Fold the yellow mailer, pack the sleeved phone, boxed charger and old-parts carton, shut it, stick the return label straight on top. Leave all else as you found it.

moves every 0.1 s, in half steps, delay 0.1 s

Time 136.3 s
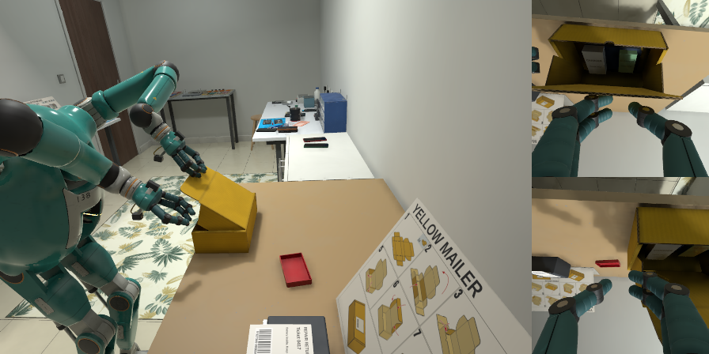C523 R440605428581559494503505600025t500479645i512520646m488520646e393525375 L444588475564577496507500600021t500520645i512482646m488481646e408519548

R510474457525512517500t500481500i500518500m500519500
R513474472529512519500t500488500i500512500m500512500 L498504501
R516472480529514519500 L493518500501500504500i500501500
R520474482529514519500 L485532495502500511500i500501500
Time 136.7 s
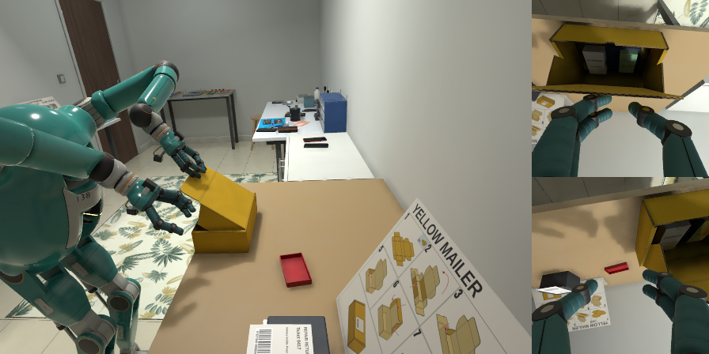C523 R442599419573569500513486598063t500459646i512539647m488540647e379520361 L443588475564577496507500600022t500520645i512480647m488481646e408519548

R527476490528516517500 L482540495502500513500
R533480495526518519500 L481540496500500512500
R538482504524520518500 L481538496500500512500
R544484512524524518500 L481538496500500512500
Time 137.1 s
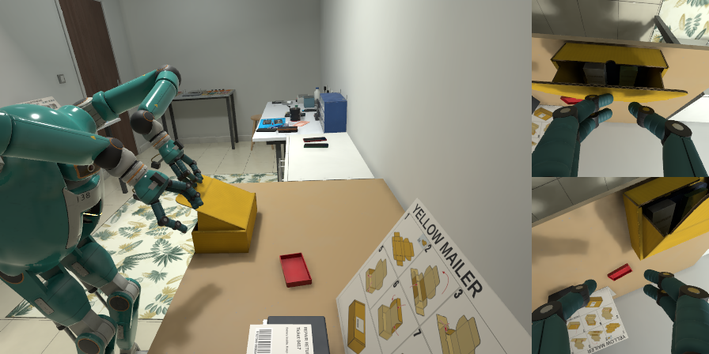C523 R448595417563577507528469591065t500458646i512540647m488540647e373517358 L439596474557582496507500600021t500520645i512482646m488481646e409522547

R550490518523526516500e530486535 L485540495500500512500i500498500
R555492522523526516500e537494538 L489542498502500513500
R556494523521526517500e538500537 L491542501502500513500i500497501
R556496521521526517500 L491542501500500512500i500497501
